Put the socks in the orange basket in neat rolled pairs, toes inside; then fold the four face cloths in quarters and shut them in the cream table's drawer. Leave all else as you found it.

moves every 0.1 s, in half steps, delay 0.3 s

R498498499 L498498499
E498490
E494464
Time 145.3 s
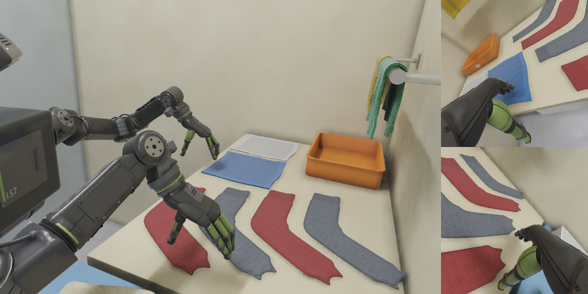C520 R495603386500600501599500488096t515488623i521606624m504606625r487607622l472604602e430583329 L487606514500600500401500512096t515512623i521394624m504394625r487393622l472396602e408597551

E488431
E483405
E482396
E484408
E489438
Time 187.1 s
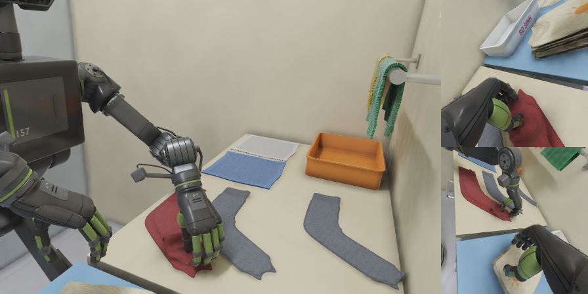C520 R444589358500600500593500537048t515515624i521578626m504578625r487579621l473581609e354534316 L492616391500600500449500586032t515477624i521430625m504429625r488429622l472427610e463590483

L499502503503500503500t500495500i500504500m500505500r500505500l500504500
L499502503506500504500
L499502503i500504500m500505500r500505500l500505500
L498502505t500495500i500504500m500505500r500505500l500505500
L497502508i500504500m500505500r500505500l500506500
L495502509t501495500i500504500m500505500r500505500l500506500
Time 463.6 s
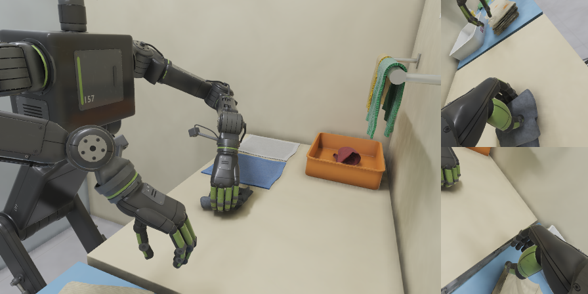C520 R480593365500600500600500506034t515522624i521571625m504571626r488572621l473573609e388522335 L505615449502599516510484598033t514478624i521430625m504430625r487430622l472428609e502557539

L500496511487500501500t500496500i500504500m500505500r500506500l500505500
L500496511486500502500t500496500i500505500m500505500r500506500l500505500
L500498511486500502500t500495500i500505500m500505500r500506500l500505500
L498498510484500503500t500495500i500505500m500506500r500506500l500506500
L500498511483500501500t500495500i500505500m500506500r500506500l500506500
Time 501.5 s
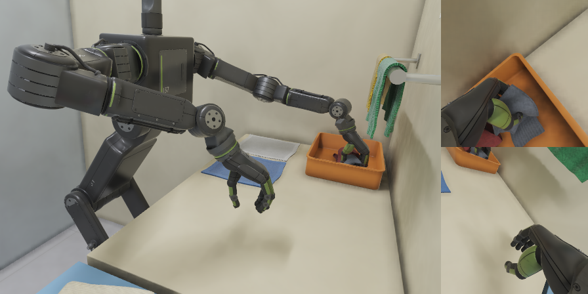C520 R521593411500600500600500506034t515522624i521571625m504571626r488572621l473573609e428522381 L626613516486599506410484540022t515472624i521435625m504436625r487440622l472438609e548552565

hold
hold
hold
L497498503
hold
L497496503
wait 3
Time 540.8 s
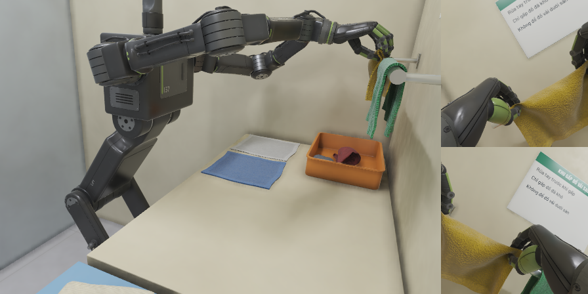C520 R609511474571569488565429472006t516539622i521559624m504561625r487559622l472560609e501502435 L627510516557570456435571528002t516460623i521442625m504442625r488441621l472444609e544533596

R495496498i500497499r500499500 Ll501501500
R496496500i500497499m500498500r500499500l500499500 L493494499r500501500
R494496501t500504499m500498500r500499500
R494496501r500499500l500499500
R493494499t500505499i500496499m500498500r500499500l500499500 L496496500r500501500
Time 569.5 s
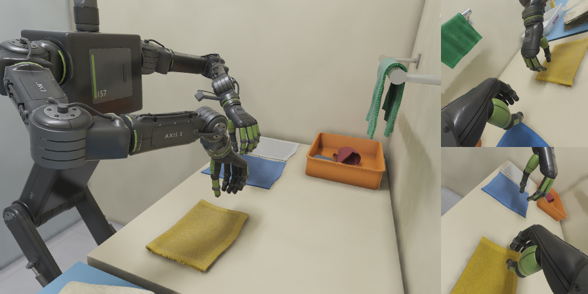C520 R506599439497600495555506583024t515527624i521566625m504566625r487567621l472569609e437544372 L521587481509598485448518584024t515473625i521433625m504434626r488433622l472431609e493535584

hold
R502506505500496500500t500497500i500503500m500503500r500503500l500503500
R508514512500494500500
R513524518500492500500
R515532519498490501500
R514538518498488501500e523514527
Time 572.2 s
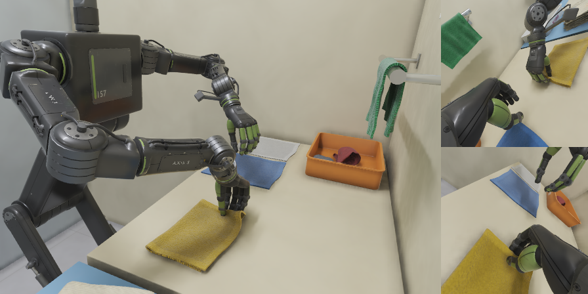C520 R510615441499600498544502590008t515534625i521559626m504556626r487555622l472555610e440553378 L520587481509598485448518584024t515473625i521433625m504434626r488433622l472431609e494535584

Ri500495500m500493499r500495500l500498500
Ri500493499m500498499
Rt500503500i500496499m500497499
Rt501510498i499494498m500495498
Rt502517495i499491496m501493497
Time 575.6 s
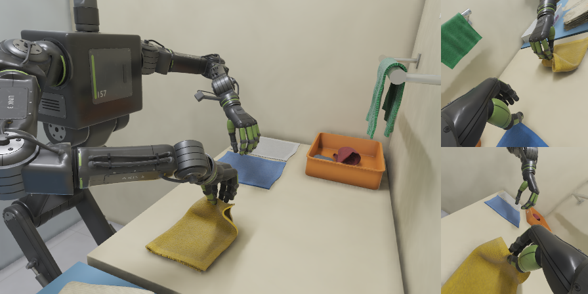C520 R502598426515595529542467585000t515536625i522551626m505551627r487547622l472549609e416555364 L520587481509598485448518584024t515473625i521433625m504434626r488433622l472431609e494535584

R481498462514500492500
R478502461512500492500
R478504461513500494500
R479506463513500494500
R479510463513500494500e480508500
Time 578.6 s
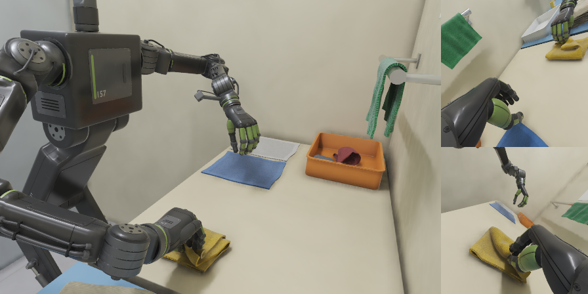C520 R486610394523586546538448577000t515536625i522551626m505551627r487547622l472549609e398562363 L520587481510598485448518584024t515473625i521433625m504434626r488433622l472431609e494535584

R496512495
R497508497
R497506497e504496498
hold
hold
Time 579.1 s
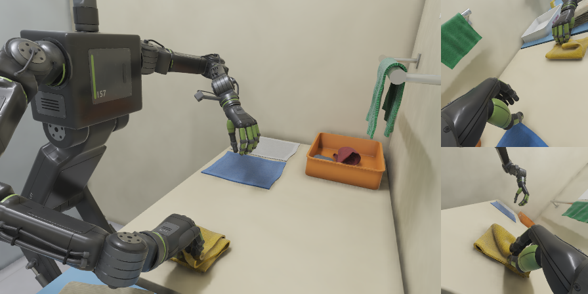C520 R485613393523586546538448577000t515536625i522551626m505551627r487547622l472549609e398563363 L520587481510598485448518584024t515473625i521433625m504434626r488433622l472431609e494535584

hold
R499498503t502516494i498491496m500493496r500501500l500502500
R500494504t501507497i499500499m499502497r500508500l499507500
R500494504t500496499i499513501m499513500r500513501l499518501
R500494504t500492501i500515501m500513500r500515500l500513500
R500494504t500490501i500513499m500511499r500511500
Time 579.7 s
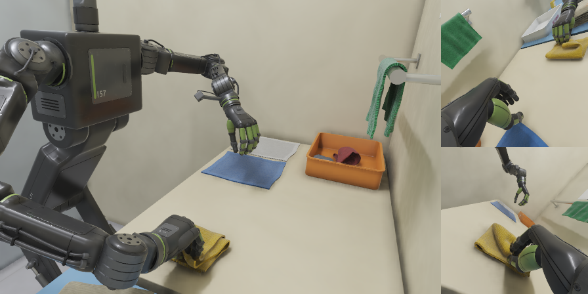C520 R485613393523586546538448577001t515536624i521552626m504552627r487550622l472551609e398563363 L520587481510598485448518584024t515473625i521433625m504434626r488433622l472431609e494535584

R500494504t500494501i500506499l501504499
Rt500498500i500501499m500501499
Ri500499500
R497498497l500501500
R494498492i500499500
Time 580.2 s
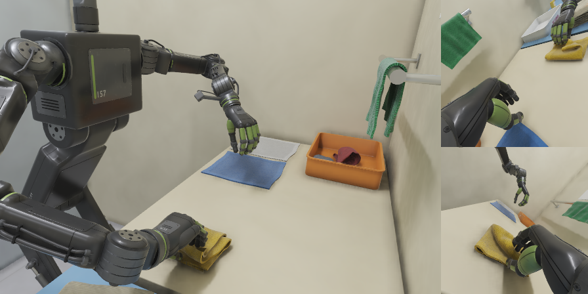C520 R486612394523586546538448577024t515528625i521567625m504566625r487566622l472567609e398562363 L520587481510598485448518584024t515473625i521433625m504434626r488433622l472431609e494535584

R490496483
R488492479
R488484479
R489476485
R491464491
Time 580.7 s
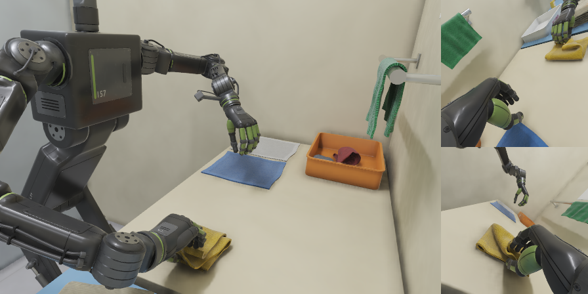C520 R484612390523586546538448577023t515528624i521565625m504566625r487566622l472567609e397562362 L520587481510598485448518584024t515473625i521433625m504434626r488433622l472431609e494535584

R495458494498502501500
R497462497495508504500
R497474503491514509500
R497482508486518513500
R496484511484520514500
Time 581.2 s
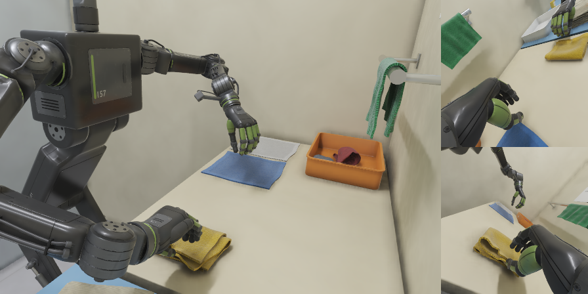C520 R483604387523587544541450577023t515528624i521565625m504566625r487566622l472567609e394557360 L520587481510598485448518584024t515473625i521433625m504434626r488433622l472431609e494535584

R496484515484522514500
R496486520482522514500
R496488521482522514500
R495490524484522514500e491468491
R495492528484522514500
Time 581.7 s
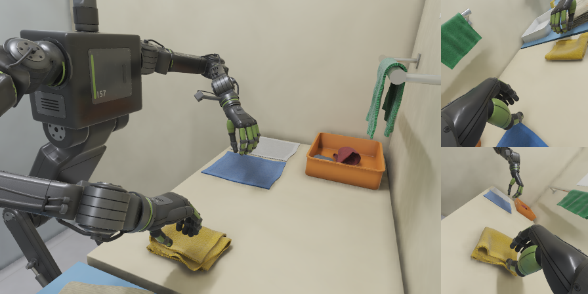C520 R482600390518595527560468573023t515528624i521565625m504566625r487566622l472567609e387550357 L520587481510598485448518584024t515473625i521433625m504434626r488433622l472431609e494535584

R496492530484522514500
R498492529485520511500
R499494527489516509500
R498498521492512506500
R499498512495508504500
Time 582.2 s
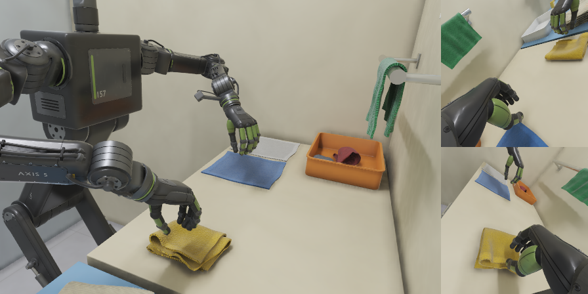C520 R481598396510599510576486563023t515528624i521565625m504566625r487566622l472567609e387543355 L520587481509598485448518584024t515473625i521433625m504434626r488433622l472431609e494535584

R498498505
hold
hold
hold
R501496502t500488500i500512500m500512500r501511500l500512500 L499496503t500511500i500489500m500489500r500489500l500489500
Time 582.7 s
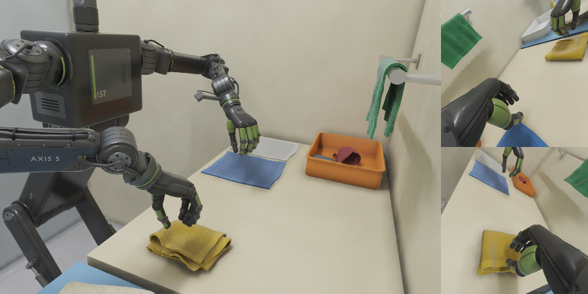C520 R481598399507600505580491559023t515528624i521565625m504566625r487566622l472567609e389543355 L520587481510598485448518584024t515473625i521433625m504434626r488433622l472431609e494535584

R502492504t500482500i500518500m500517500r500518500l500516500 L501494502t500517500i500483500m500484500r500484500l501486500
R505488506501504497500t500485500m500515500l501513500 L504488498499498498500m500486500
R508484507503506497500 L507484497497496499500r500493500l501495500
R511478510502506495500l500503500 L510478498495496498500l500496500
R516472512502508495500l500502500 L512474497495494498500
R520466515504512494500 L515470495494494496500
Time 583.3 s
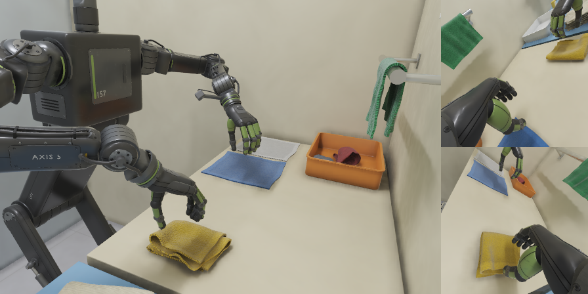C520 R482596400508599506581490557057t515511625i521583625m504583625r487583622l473584609e389543355 L521585481510598484447519583057t515489625i521417625m504418626r488417622l473417609e494535584

R523462516506512493500 L517466494491492495500
R528456518507514490500 L522460495491490495500
R530452519507516490500 L524454494491490495500
R531448521506518489500 L525452491489490494500
R535446519506518489500 L526450490489488494500
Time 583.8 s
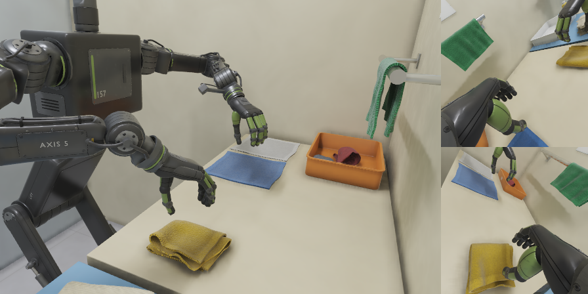C520 R488589403514599509585484549058t515510625i521583625m504583625r487583622l473586609e391543355 L526578479514597479443525578058t515490625i521417625m504417626r488416622l473414609e494534584

R535446519507518490500 L526450490489488494500
R537446519507518490500 L528450490489488494500e508488494
R537446519508520488500e535498504 L528450490489488494500
R536446517508520488500 L526450490489488494500
R535446515506518489500 L526450490489488494500
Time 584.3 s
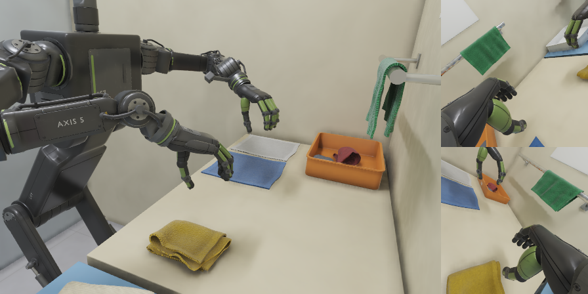C520 R497575408525596511590473533058t515510625i521583625m504583625r487583622l473586609e398543355 L534565476521594472437535569058t515490625i521417625m504417626r488416622l473414609e495533583

R534446513506518489500 L528450490489488494500
R536446512506518489500 L527450488490488493500
R535446510506518489500 L527448488490490493500
R535446510504516489500 L525448487492492493500
R536442508503516488500 L525444487492492493500
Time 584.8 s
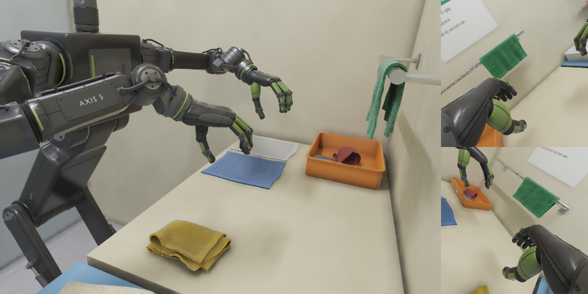C520 R508560412537592512591462515058t515510625i521583625m504583625r487583622l473586609e407543357 L542552473529589465432545558058t515490625i521417625m504417626r488416622l473414609e498530580

R535440509501514488500 L525442487493494494500
R535438510500514489500 L526440489493494494500
R537434510500514489500 L523440488494494492500
R536434508501512487500 L523440488494492492500e515480476
R536434506501512487500 L524438485492492493500e513478475
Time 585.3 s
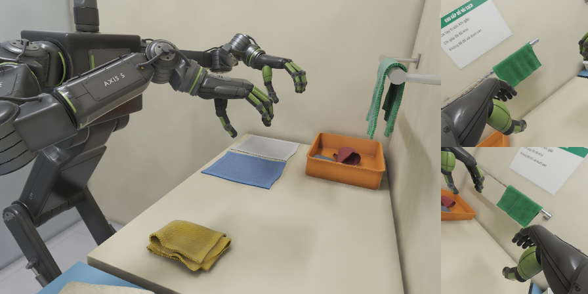C520 R519545415547588509588453501058t515510625i521583625m504583625r487583622l473586609e420542361 L550538469537585461431553549058t515490625i521417625m504417626r488416622l473414609e501528575

R537434505500514489500 L524440485492494493500
R537436505500514489500e546472525 L524446485494494492500
R539434504499514487500e542468525 L526444484494494492500
R538440503499514487500 L528450483492494493500
R540442502501514488500 L528454483492494493500
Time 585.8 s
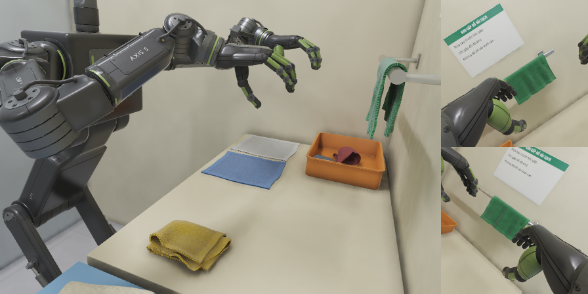C520 R530528416556583503582444490058t515510625i521583625m504583625r487583622l473586609e433537367 L558522466545579459432560541058t515490625i521417625m504417626r488416622l473414609e505523568

R541446499501512488500 L529458482492492493500
R540452497499512487500 L529462482492492493500
R541458495499514487500 L531468482492494493500
R543464494501514487500 L533476481495494494500
R544472491501512488500 L539482480496496495500
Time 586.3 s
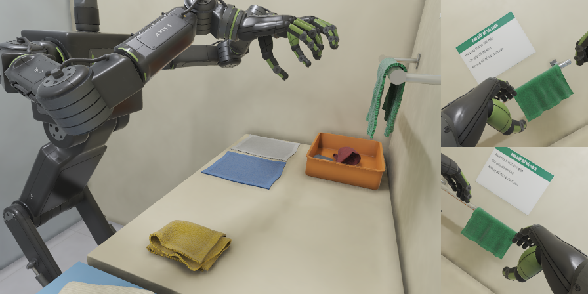C520 R543512416565576495573435479058t515510625i521583625m504583625r487583622l473586609e445529376 L567509461553573457434568532058t515490625i521417625m504417626r488416622l473414609e509520559

R547480488500510491500 L544486476
R553484481499506494500 L549488474
R558484478e519480529 L551488471e508486455
R557486477e523476531 L549490474e506486456
R556490477e523480536 L544492476e507490453
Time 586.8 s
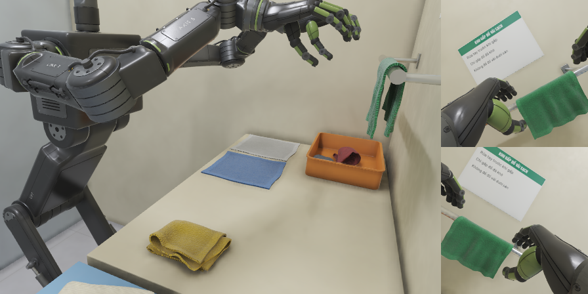C520 R557505413570570489565430472058t515510625i521583625m504583625r487583622l473586609e453526384 L580505455556570456435570529058t515490625i521417625m504417626r488416622l473414609e512519549

R547494479e519482529 L538496481e503494462
R538498481e517490528 L530500484
R527504486e514494522 L523508488
R520514491 L517514490
R513518490 L513518494
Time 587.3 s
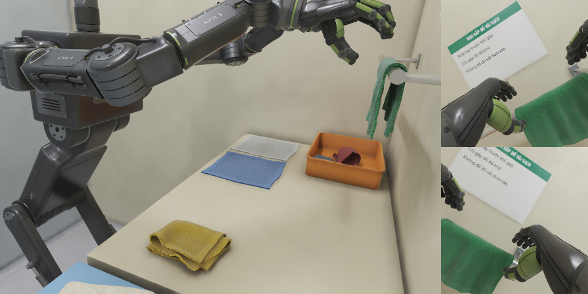C520 R572504408571570488565430472058t515510625i521583625m504583625r487583622l473586609e458520392 L592504449557570456435570529058t515490625i521417625m504417626r488416622l473414609e513516539

R510518493 L506514495
R505512496 L503510497
R501506497 L501504497
hold
hold
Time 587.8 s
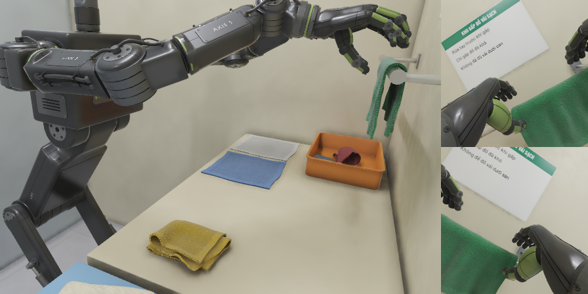C520 R577508406571570489565429472058t515510625i521583625m504583625r487583622l473586609e459521394 L596508447557570456435571529058t515490625i521417625m504417626r488416622l473414609e513518536

L496498500
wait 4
R495498498
hold
R495498498
hold
hold
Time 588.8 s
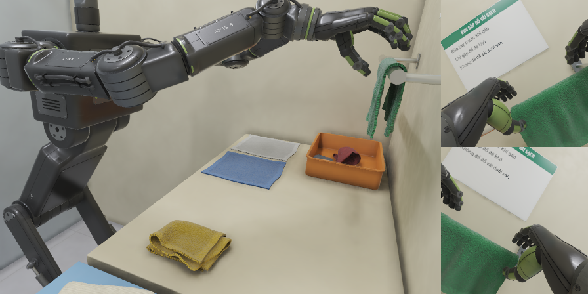C520 R577509405571570488565429472058t515510625i521583625m504583625r487583622l473586609e459522394 L596509447557570456435571528058t515490625i521417625m504417626r488416622l473414609e513518536

R499500498 L499500498
R501502497 L501502497
R505508496 L505508496
R506510495 L508510494
R508512494 L507512492
R508510494 L507510492
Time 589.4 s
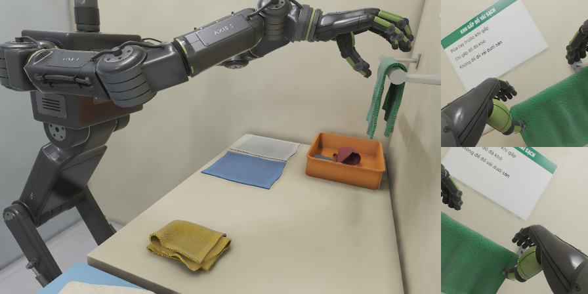C520 R578510405571570488565429472058t515510625i521583625m504583625r487583622l473586609e459522394 L597510447557570456435571528058t515490625i521417625m504417626r488416622l473414609e513518535

R506510495 L508510494
R506510495 L507510497
R505508496 L505508496
R503504497 L503504497
R499500498
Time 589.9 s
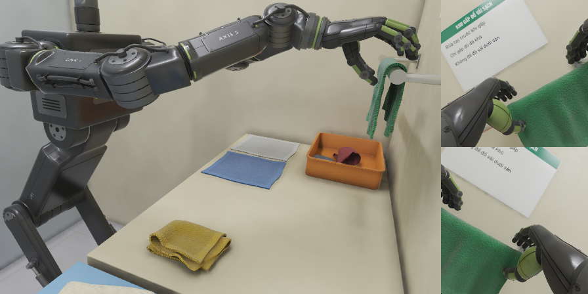C520 R581514403571570489565429472058t515510625i521583625m504583625r487583622l473586609e460523396 L600514445557570456435571529058t515490625i521417625m504417626r488416622l473414609e513520532

hold
L496498500
hold
R496498500t500506500i500494500m500494500r500494500l500495500 Lt500494500i500506500m500506500r500506500l500505500
Rt500512500i500488500m500488500r500488500l500489500 Lt500488500i500512500m500512500r500512500l500512500
Rt500511500i500488500m500488500r500488500l500489500 Lt500488500i500512500m500513500r500512500l500511500
Rt500511500i500488500m500488500r500489500l500490500 Lt500489500i500512500m500511500r500512500l500511500
